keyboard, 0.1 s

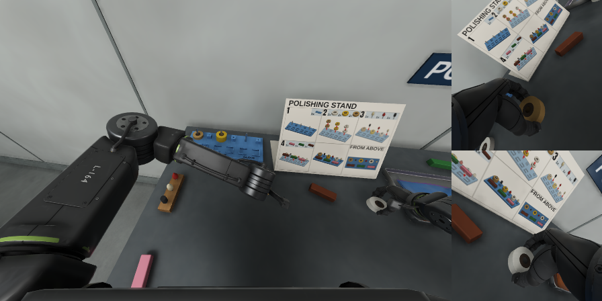R 498 484 198, 0 100 0, 44 0 90, 45, tips 13 9 105, 20 67 105, 6 67 105, -9 36 47, -19 35 42. L 132 483 257, 0 100 0, -52 0 -86, 45, tips 13 -11 105, 20 -68 105, 5 -69 105, -9 -35 48, -18 -35 43. Base. Head 0 48. Camera 558, 0 74 67, 100 0 0

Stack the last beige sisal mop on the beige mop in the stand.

R> a15 r6 w6 q2 x15 L> a18 r5 w10 q1 x15
